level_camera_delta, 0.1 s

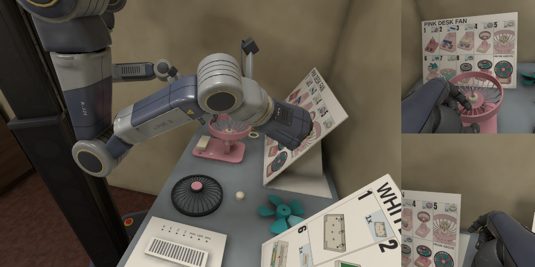R 178 252 400, 21 76 61, 95 0 -32, 53, tips 15 0 125, 15 92 125, 6 44 75, -10 40 66, -21 39 60. L 16 354 648, 20 84 -50, -97 12 -19, 12, tips 15 -27 124, 15 -67 125, 6 -43 72, -10 -41 63, -22 -40 58. Base. Camera 490, -2 54 84, 100 3 0

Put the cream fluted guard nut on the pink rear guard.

R504500531494486501485t500511500i500491500m500500500r500500500l500500501 L488483514499494501513t500509500i500491500m500499501r500500502l501500501 B500500500
